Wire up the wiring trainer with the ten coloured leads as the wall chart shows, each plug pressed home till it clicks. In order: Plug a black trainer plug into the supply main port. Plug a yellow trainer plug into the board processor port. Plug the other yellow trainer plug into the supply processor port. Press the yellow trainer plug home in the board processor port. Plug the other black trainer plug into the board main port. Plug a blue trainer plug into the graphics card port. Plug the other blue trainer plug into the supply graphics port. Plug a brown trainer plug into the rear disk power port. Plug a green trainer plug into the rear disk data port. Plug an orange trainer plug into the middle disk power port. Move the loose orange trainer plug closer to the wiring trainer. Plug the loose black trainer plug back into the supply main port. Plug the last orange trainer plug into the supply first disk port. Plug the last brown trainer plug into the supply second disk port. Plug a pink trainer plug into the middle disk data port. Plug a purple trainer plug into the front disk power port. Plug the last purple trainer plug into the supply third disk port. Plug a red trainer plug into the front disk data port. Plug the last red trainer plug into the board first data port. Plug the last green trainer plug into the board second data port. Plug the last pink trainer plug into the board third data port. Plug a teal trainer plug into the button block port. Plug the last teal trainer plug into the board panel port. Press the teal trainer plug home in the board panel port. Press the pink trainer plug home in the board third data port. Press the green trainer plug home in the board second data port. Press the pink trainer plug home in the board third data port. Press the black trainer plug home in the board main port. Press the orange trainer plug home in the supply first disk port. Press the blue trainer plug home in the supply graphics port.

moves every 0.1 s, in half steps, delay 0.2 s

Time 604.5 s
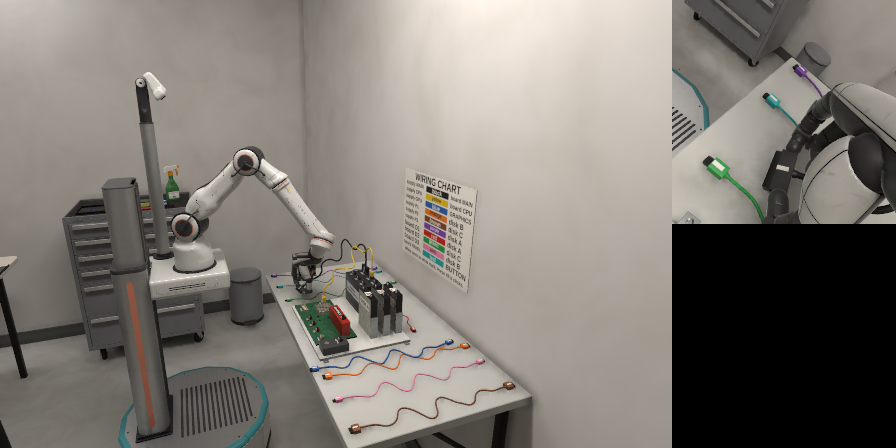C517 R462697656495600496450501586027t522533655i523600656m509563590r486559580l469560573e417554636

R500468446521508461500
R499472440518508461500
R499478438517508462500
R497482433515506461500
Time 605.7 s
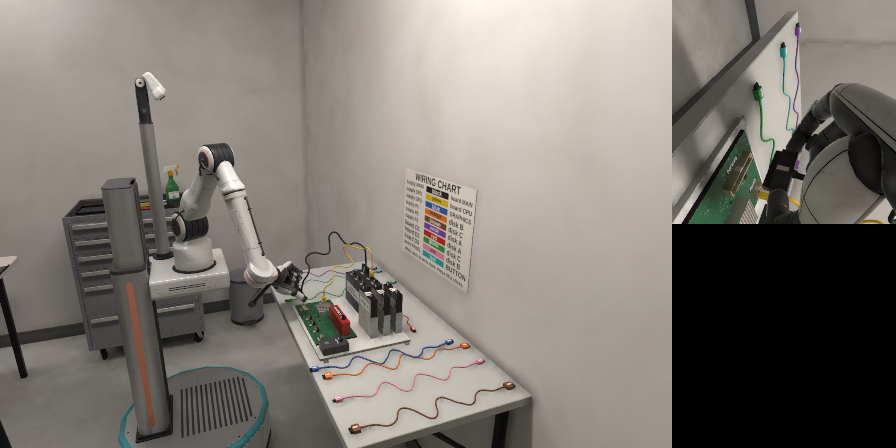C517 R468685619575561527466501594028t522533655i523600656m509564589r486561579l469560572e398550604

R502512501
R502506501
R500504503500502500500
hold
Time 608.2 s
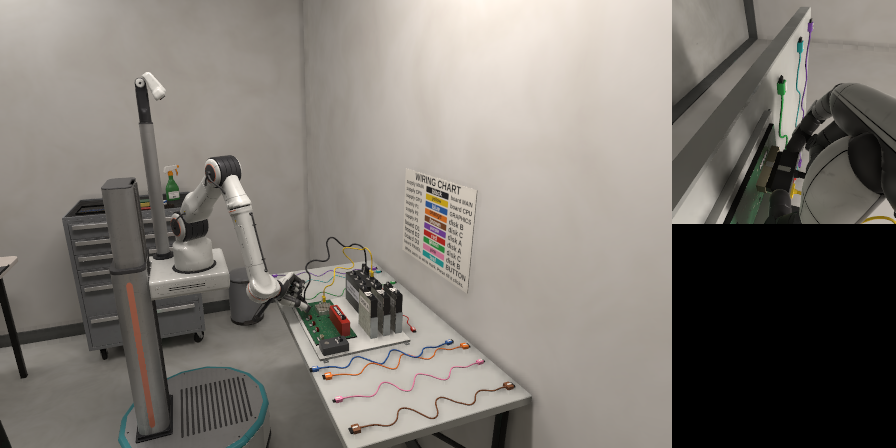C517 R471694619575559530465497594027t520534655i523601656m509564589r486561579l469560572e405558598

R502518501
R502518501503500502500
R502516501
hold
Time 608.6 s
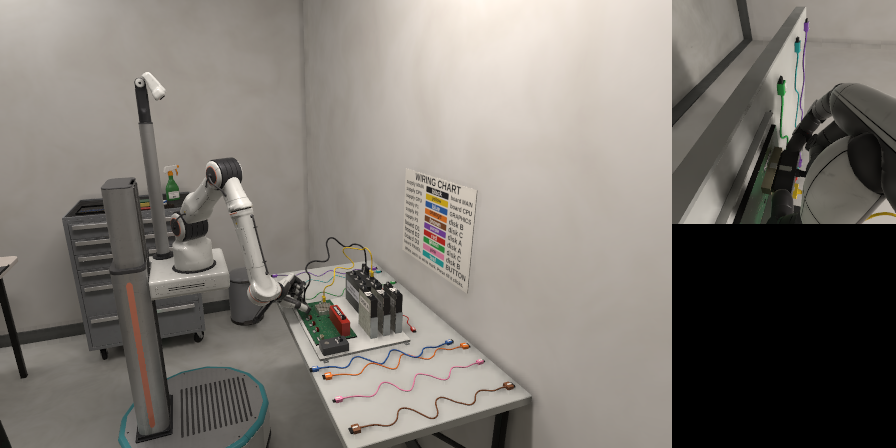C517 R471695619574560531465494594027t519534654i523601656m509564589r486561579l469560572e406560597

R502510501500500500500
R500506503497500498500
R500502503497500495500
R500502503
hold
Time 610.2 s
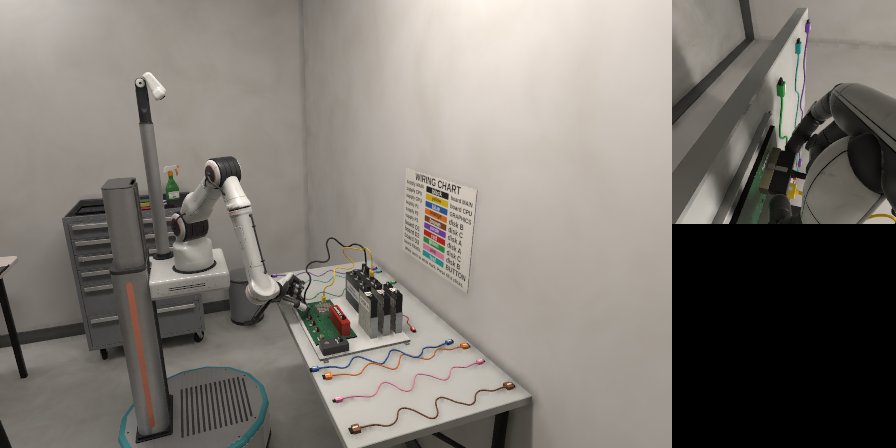C517 R469693618575559530465496594034t518529659i522606664m509564591r486560580l469559573e404559597

R485486496m500499507r500499506
Rt501499500m500499506r500501505l501500502
Rt501500500r500500503l501500502
Rr500500503l501500502
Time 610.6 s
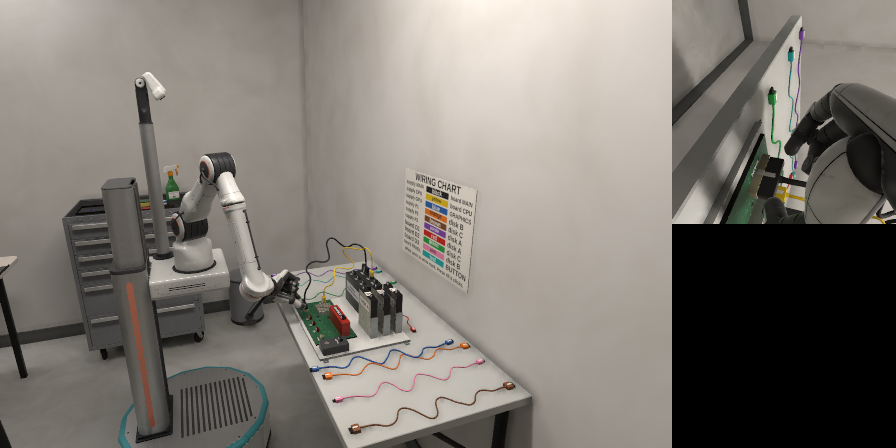C517 R465690617575559530465496594036t520527664i522606665m509563602r486557589l469556580e401556598

Rl500500502
Rl500500502
R496494499t502505491i502495491
R490484497t502511491i502489491
R481468492t502511493i502489493
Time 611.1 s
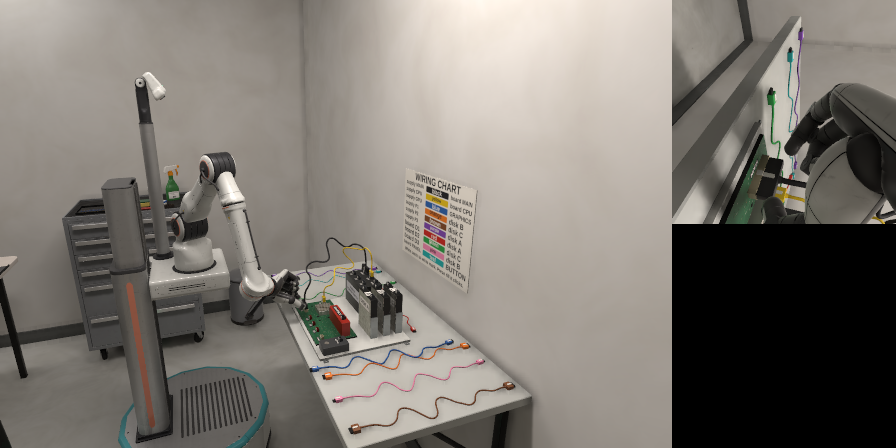C517 R465690617575559530465496594035t521527664i522606665m509562605r486557594l469556583e401556598

R476454486499500502500t501508498i501491499
R473440476498502509500
R474432469499502517500t501502500
R479432463499502524500t500503500i500498500
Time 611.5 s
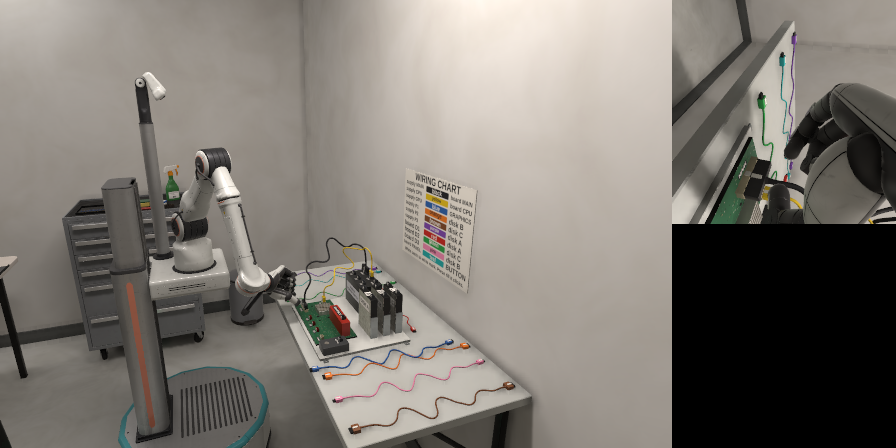C517 R462684615574560530465496594018t524539655i524594656m509562605r486557594l469556584e396551600

R486438456498502532500t500502500
R495450452497504536500t500500499i501497499
R502464453497504536500t501504498i501493497m500500497r500500497l501500498
R505478455497504536500t501500500i500499499m500500501r499500500l501499501
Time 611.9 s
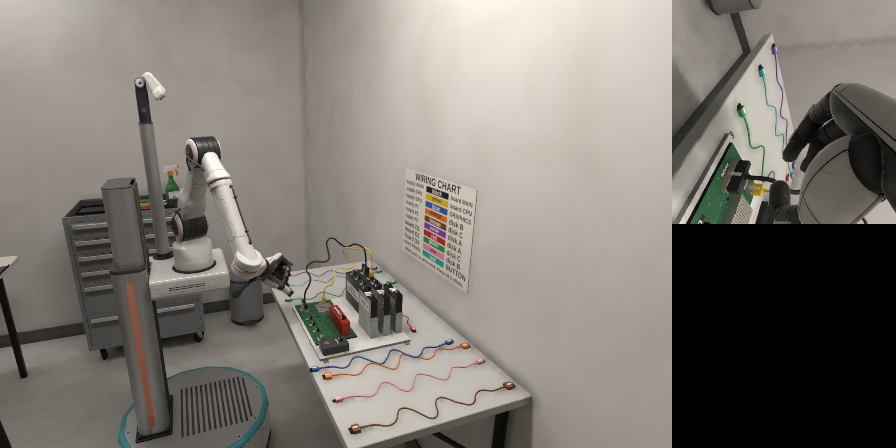C517 R456670607564572527468492595013t524542655i524591657m509562605r486557594l469556584e387543607

R507488459497504536500t500501501i499502501r500500501
R507496465498504529500t500499501
R507502472497504523500
R503504480498502519500
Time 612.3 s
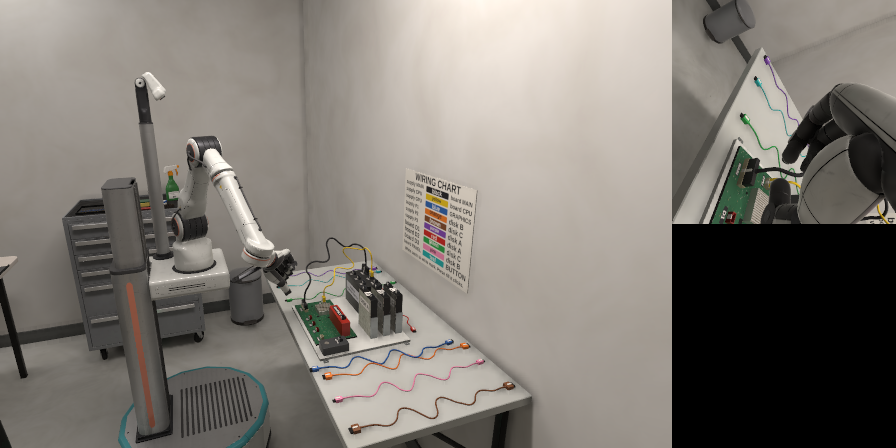C517 R456666597543587524474486596010t525543654i525589656m509562605r486557593l470555584e389543607

R504502488497502513500
R502500494499502507500
R500498497
hold
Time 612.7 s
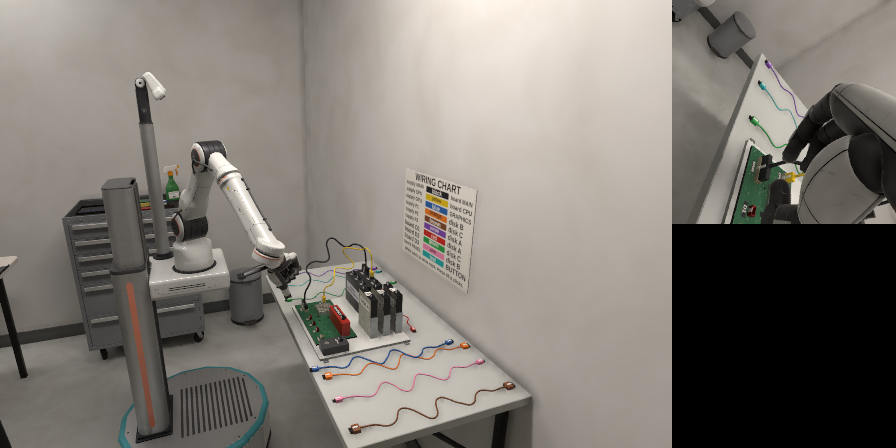C517 R456667591530593522478484596011t525543655i525590657m509562606r486557594l470555585e393547604

R499500502498500499500
hold
hold
hold
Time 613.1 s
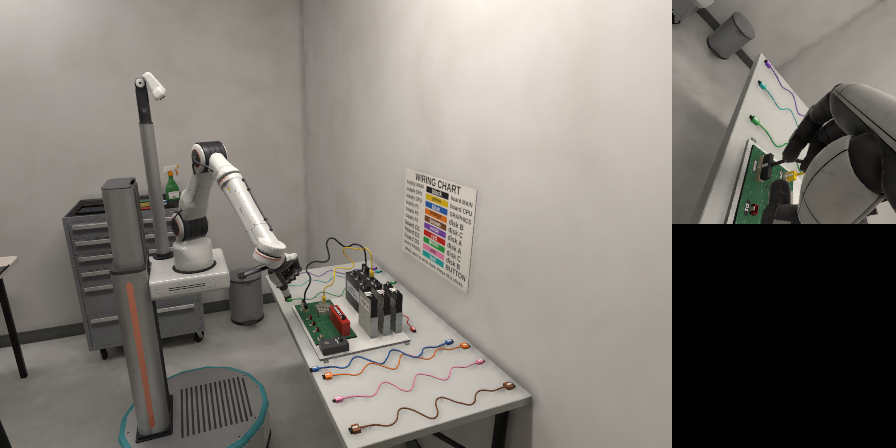C517 R456666591529593522479484596011t525543654i525590657m509562606r486557594l470555585e393547604

hold
hold
R500498503
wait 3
B500497500
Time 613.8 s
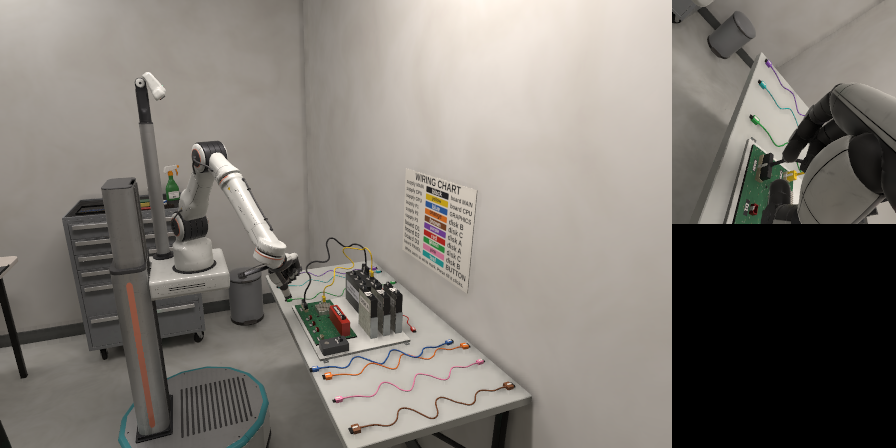C517 R456667591529593522479484596011t525543654i525590657m509562606r486557594l470555585e393547604

B502487500
B504474500
B506461500
B507450499
B508444499
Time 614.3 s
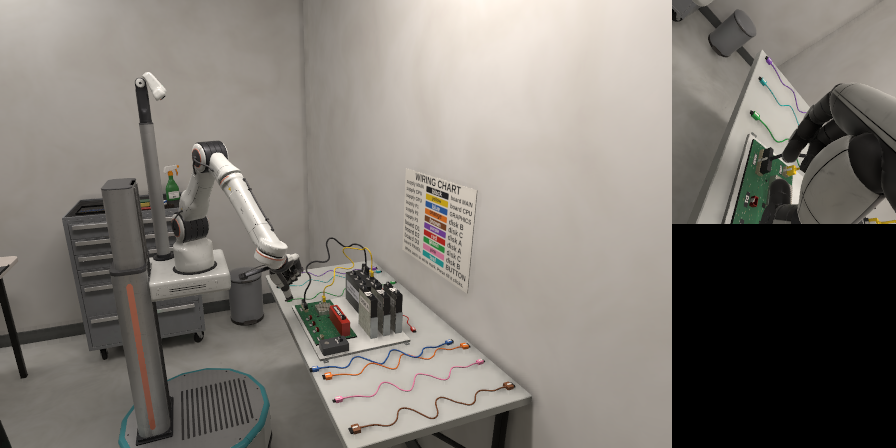C517 R458666589529593521479485597011t525543654i525590657m509562606r486557594l470555585e395547599

B508439500
B508439500
B508442500
B508449499
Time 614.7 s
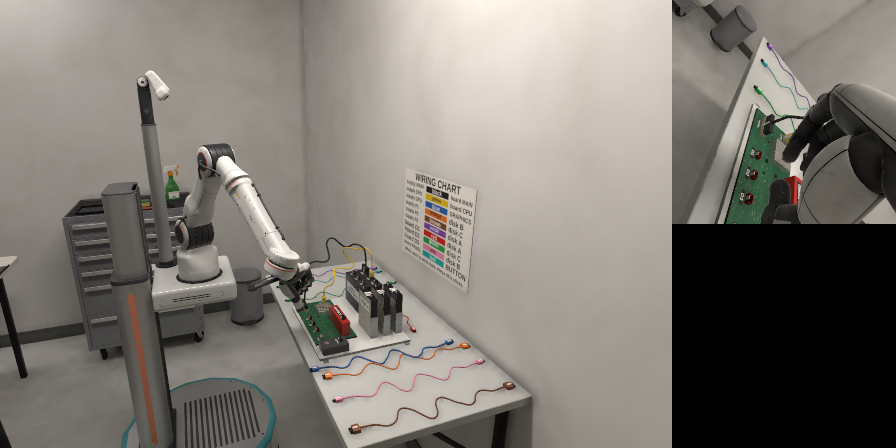C517 R470667565529593521479485597011t525543654i525590657m509562606r486557594l470555585e406547578

B506459499
B504471500
B502484500
hold
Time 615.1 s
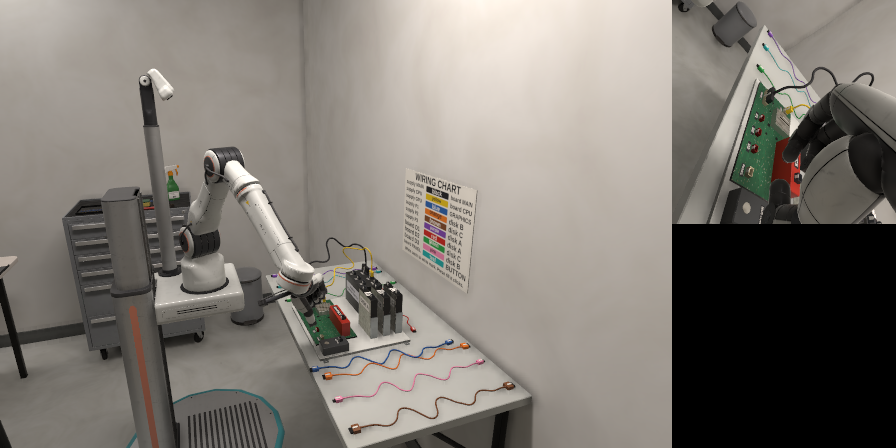C517 R480667547529593522479484596011t525543654i525590657m509562606r486557594l470555585e417547558

hold
hold
hold
hold
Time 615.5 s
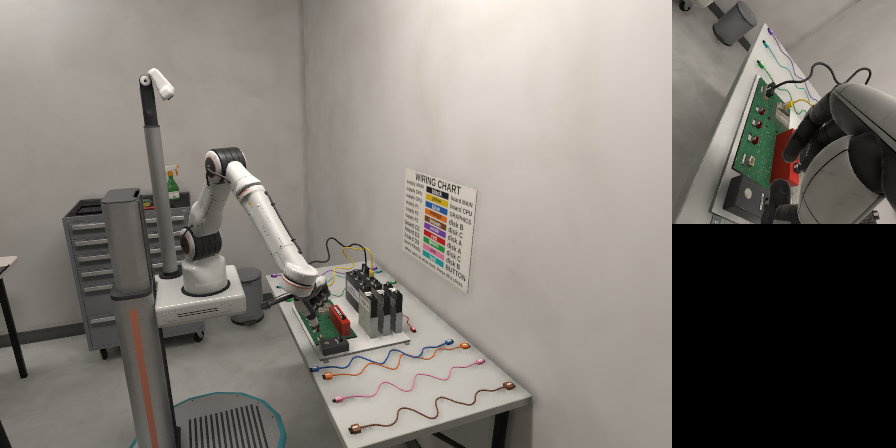C517 R482666542529593522479484597011t525543654i525590657m509562606r486557594l470555585e419547555

hold
hold
R501502493499500507500
R505508481499502517500
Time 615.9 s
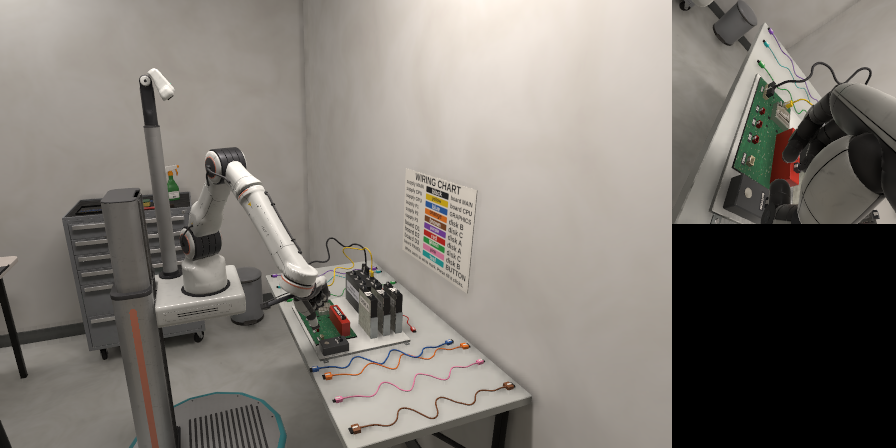C517 R482667542529593521479484597011t525543654i525590657m509562606r486557594l470555585e419547555

R510516472497504526500
R512522466498504532500
R514530460497504536500
R515538458495504539500
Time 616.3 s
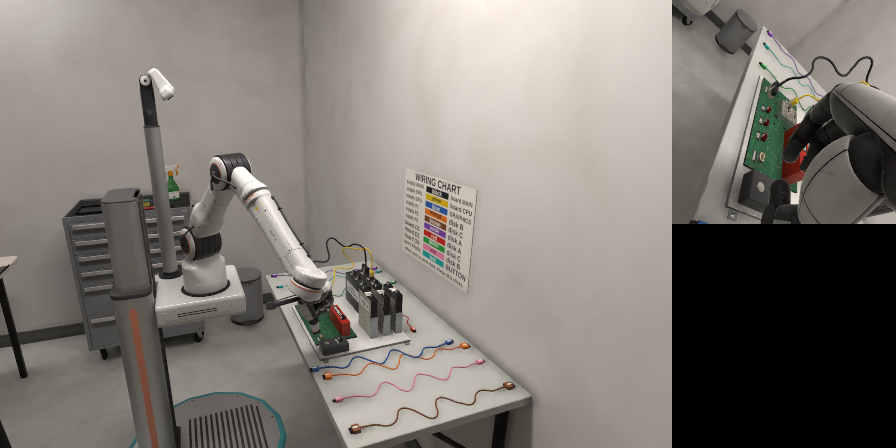C517 R483669537516597520483483597011t525543654i525590657m509562606r486557594l470555585e423551552

R515544458495504539500
R515548461496504537500
R513550467495504535500
R512550472495504532500
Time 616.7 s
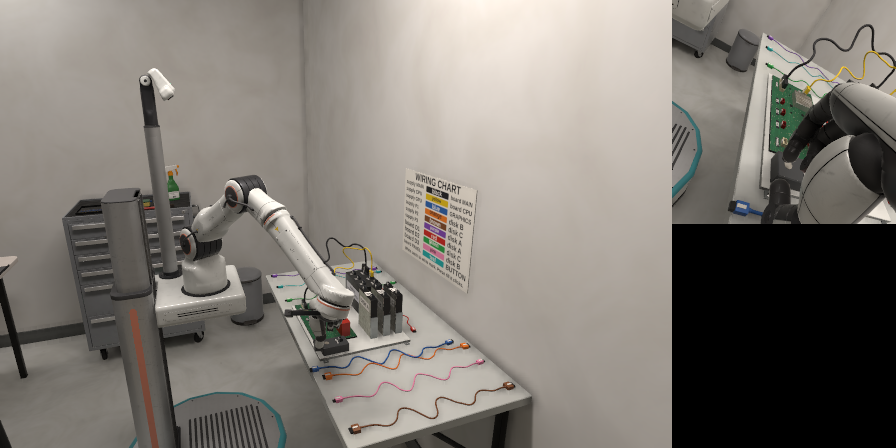C517 R485678527488598518491481598011t525543654i525590657m509562606r486557594l470555585e434566544

R509546479496504528500
R507538485495502522500
R503528490495502516500
R502518494497502510500
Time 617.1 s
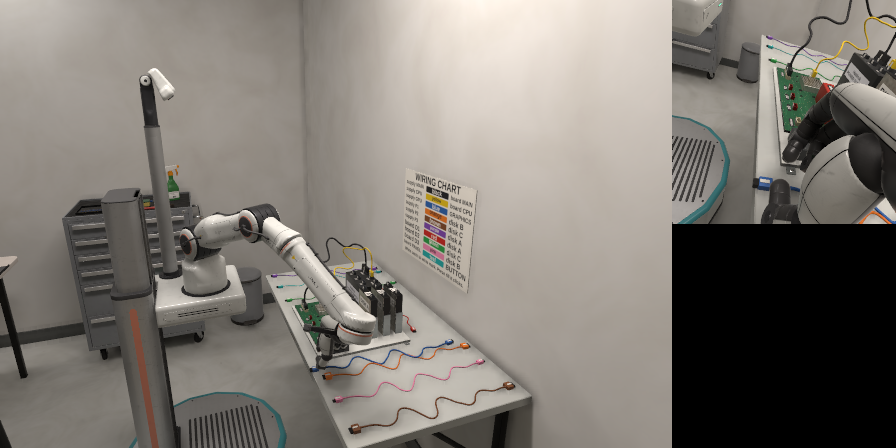C517 R486687522468593517498481598011t525543654i525590657m509562606r486557594l470555585e444586538

R500512497498500506500
R500508500499500504500
hold
hold
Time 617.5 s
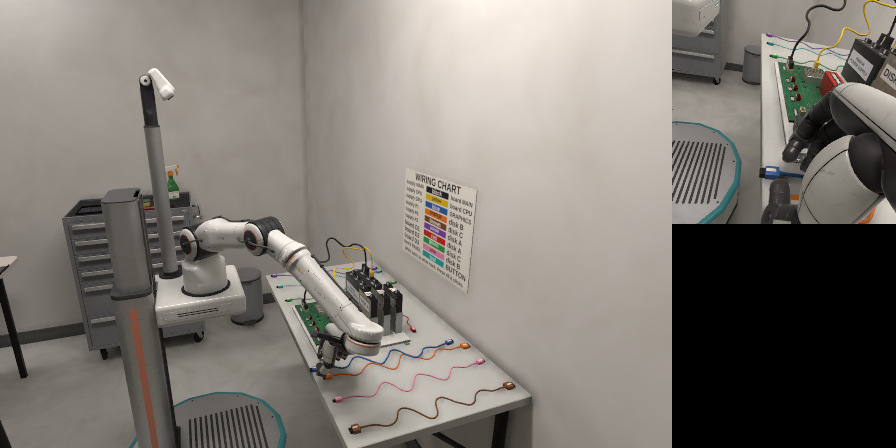C517 R487692520459590516501483599011t525543654i525590657m509562606r486557594l470555585e447595537

hold
R493502515496494502500
R488508531492488504500
R487518538488484506500
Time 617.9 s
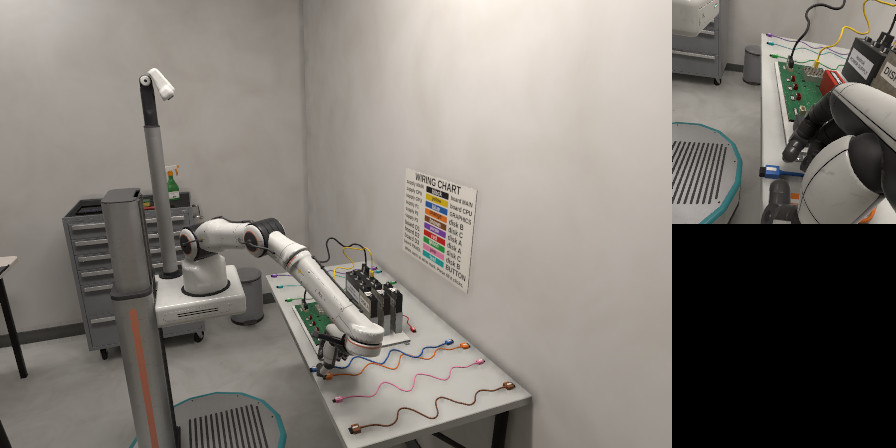C517 R487692520458589515501484599011t525543654i525590657m509562606r486557594l470555585e447597537

R488524534488482506500
R491528524492488504500
R496526512
R498522503500500500500
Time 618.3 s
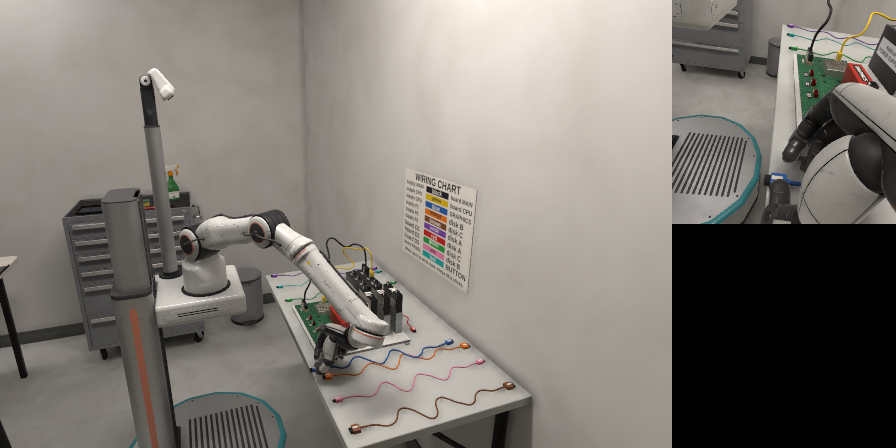C517 R484696526453588504491490599011t525543654i525590657m509562606r486557594l470555585e450592543

R499516502
R498510503
R498504503
hold
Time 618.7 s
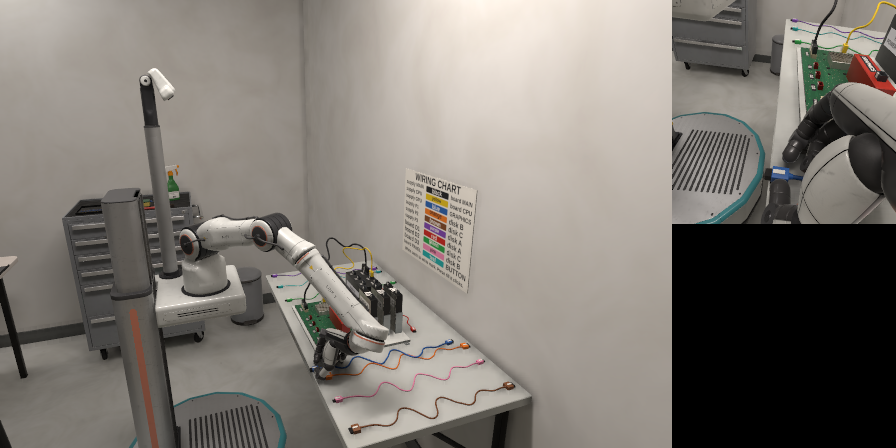C517 R484701527452588503490491599011t525543654i525590657m509562605r486557594l470555585e451594543

hold
Rm499500500
hold
Rt500504500i501497500
Rt500505500i501495500
R497498500i501495500m500501501
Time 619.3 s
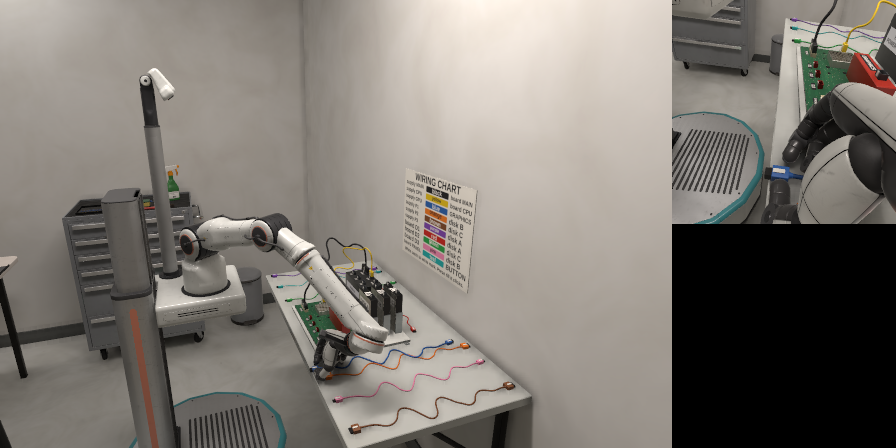C517 R484702527452588503490491599011t525543655i525590657m509561605r486557594l470555585e451595543

Rt500503500i500494500
Ri500494500
R499498502t499502500i500494500
Rt499503500i500497499
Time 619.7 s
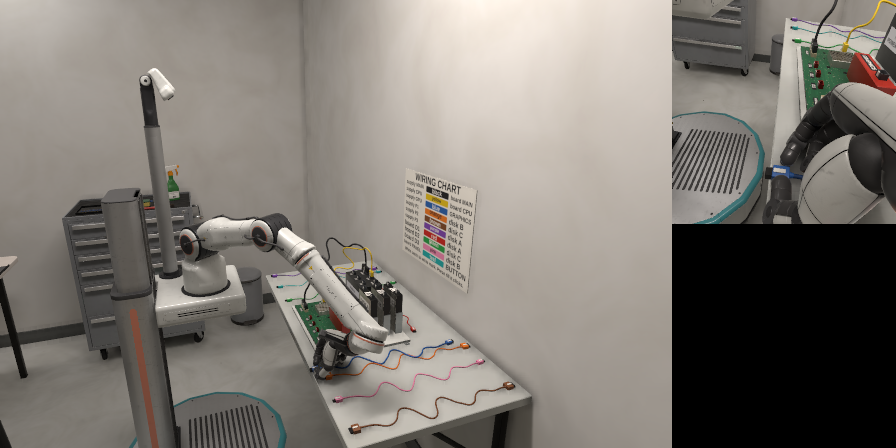C517 R484702527452588503490491599003t525548655i526584657m509561605r486557594l470555585e451595543

Rt500502499i501496498r500500499l500500499
Rt501508496i502491495m500500496r500500496l500501497
Rt502512493i503486492l501500496
Rt502510495i502489494m500500495r500500496l501501496
Rt501509496i501490495m500500495r500500496l501501496
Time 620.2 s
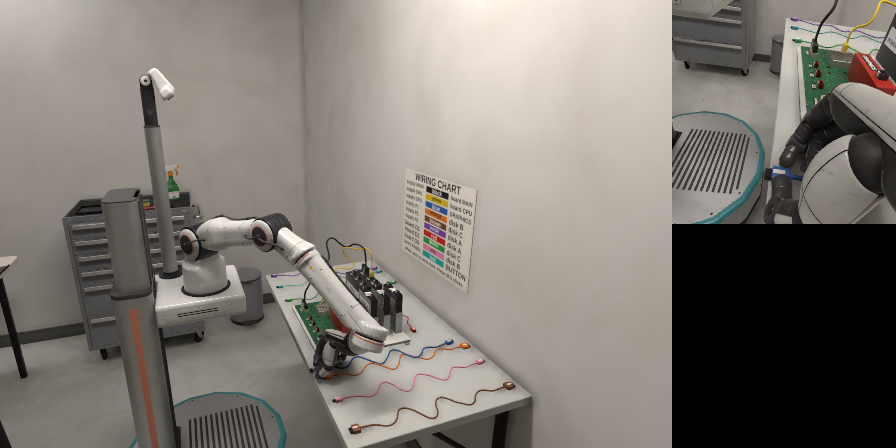C517 R484702527453588503490491599001t524549655i526581657m509562604r486557593l470555584e451595543

Rr500500496l501501496
Rt501510496m500500496r500501496l501501497
Rm500500496r500501496l500501497
R498494499
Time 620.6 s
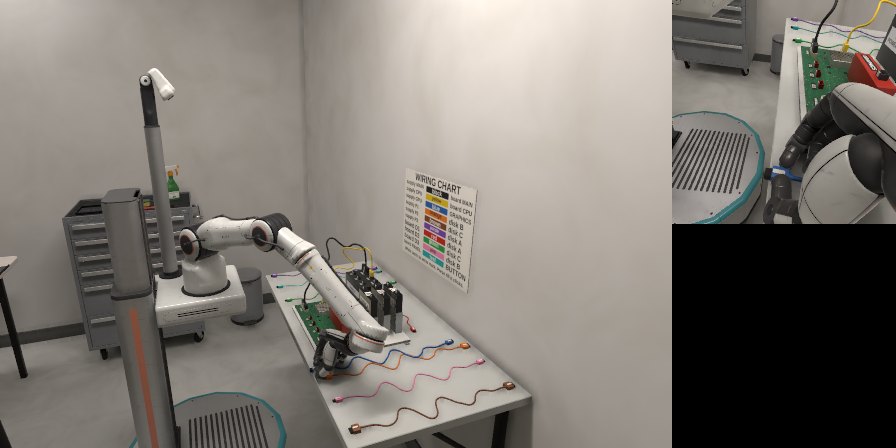C517 R484702527453588502489491599001t525549655i526581657m509562598r486557588l470556579e451595543

R498486499m500500496r499501496l500501497
R500474500500500497500
R501462498501500496500t501510495m500501497r499501497l500501498
R502442497502500491500
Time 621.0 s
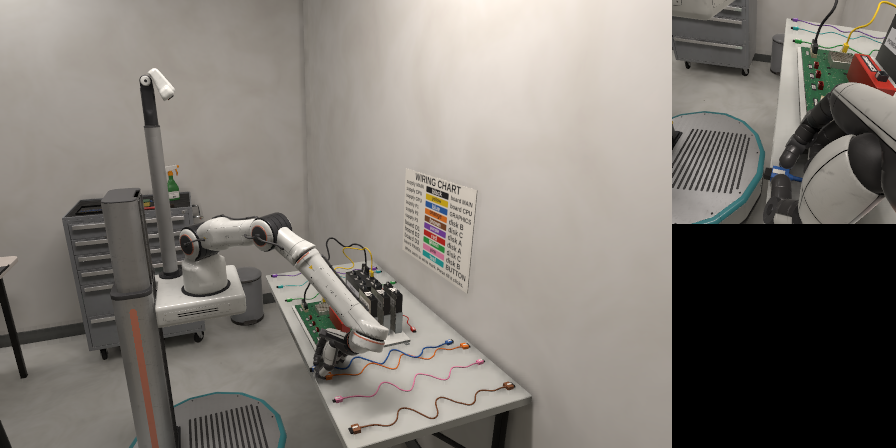C517 R484701527453588502489492599001t525549655i526580657m509562593r486558583l470558575e451594543

R507422498502498484500t501511495i502489495m500502498r500502499l500501499
R512410504504498475500t501513494i502488494r500502499
R515404510506496469500t501514493i502487493r500502499
R520412516507496462500t502516492i503485492
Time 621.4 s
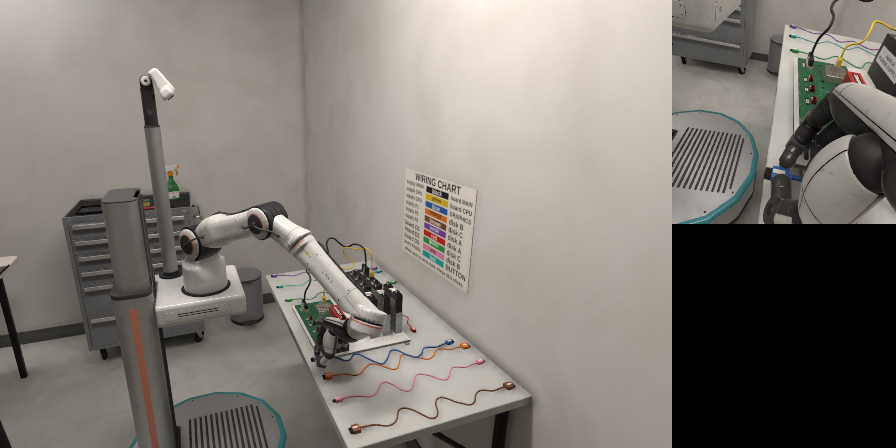C517 R485689526459591503488492599001t525549655i526580657m509563590r486559580l469559573e448583545

R523426526508496458500t502517491i503484491
R523442536511496457500
R522456543512494456500
R521472547513494454500
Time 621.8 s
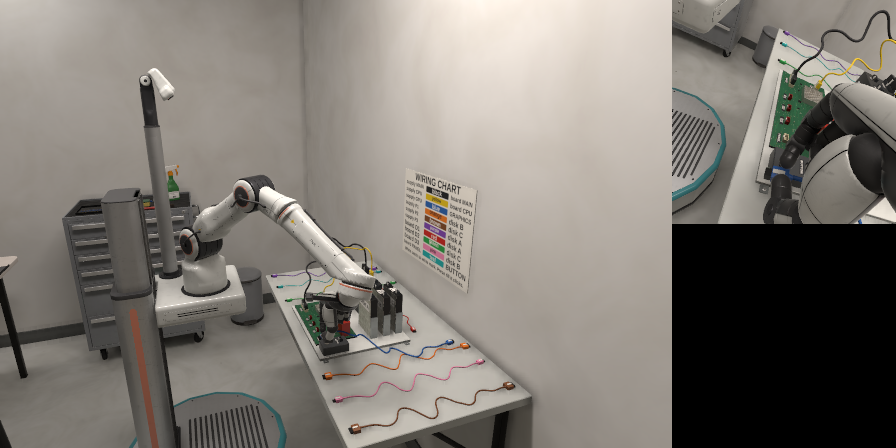C517 R491672530486599506482491598002t525549655i526580657m509564589r486560580l469560572e438565550

R519484553515496453500
R518494558513496454500
R514500562515494456500
R512508566516494454500
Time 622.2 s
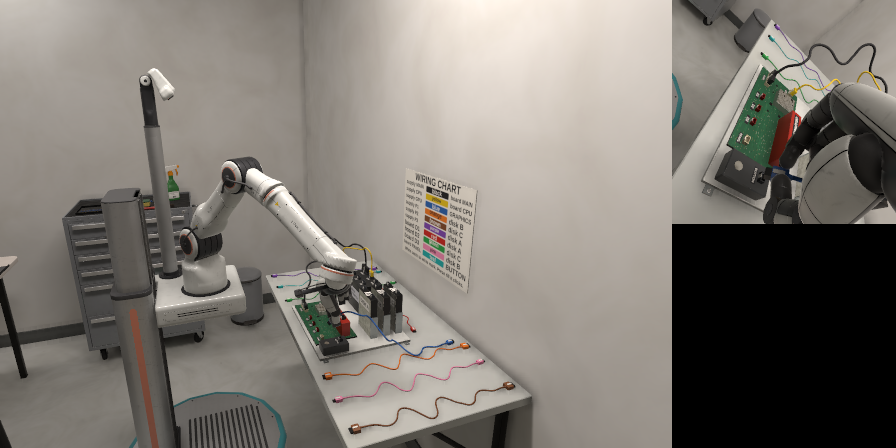C517 R498665541519597515475490596002t525549655i526580657m509564589r486560580l469560572e429553555

R511516567518496455500
R509522569518496455500
R508526570519496457500
R505530568518496461500
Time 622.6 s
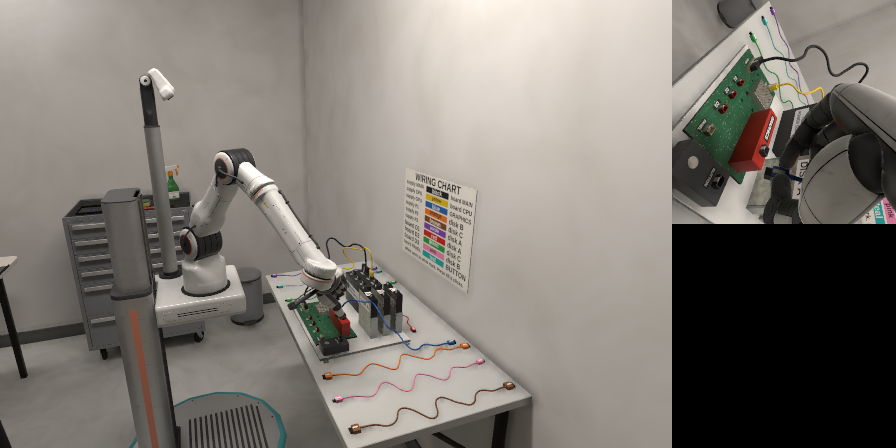C517 R503666555548584526468489594002t525549655i526580657m509564589r486560580l469560572e424548558

R501530562516496464500
R500528551514496470500
R499524537511496476500
R499518524508498483500
